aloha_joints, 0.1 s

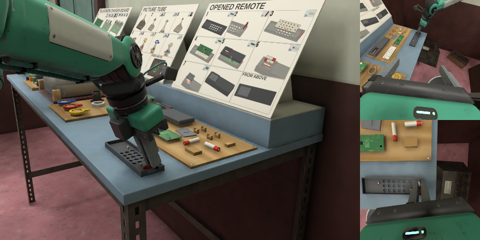R joints 86 63 -104 108 -109 56 33, 599 -336 30, 33 10 -94, 31 -95 1, 8. L joints 34 35 -21 144 -106 84 2, 412 81 243, 29 -76 -58, -94 -33 -4, 110. Torso joints 552. Camera 397 -886 292, 41 86 -30, 90 -43 0
[0.590, 0.612, -0.364, 2.511, -1.854, 1.474, 0.027, 1.00, 1.504, 1.102, -1.821, 1.886, -1.910, 0.982, 0.576, 0.07, 0.552]

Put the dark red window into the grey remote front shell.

[0.576, 0.614, -0.366, 2.512, -1.862, 1.466, 0.017, 1.00, 1.494, 1.101, -1.821, 1.889, -1.933, 0.986, 0.628, 0.04, 0.556]
